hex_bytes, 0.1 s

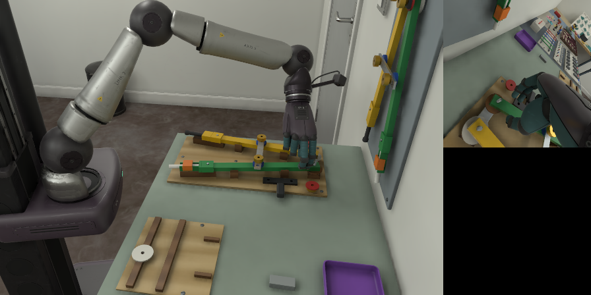R 194 535 775, 0 100 0, 0 0 -100, 34, tips 15 22 124, 24 71 125, 6 71 125, -10 41 66, -21 39 59. Base. Camera 593, 0 54 84, 100 1 0

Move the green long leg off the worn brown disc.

8017FC8457B7801800BD27FF8218008007E18008007DF800800800800800800800800800800
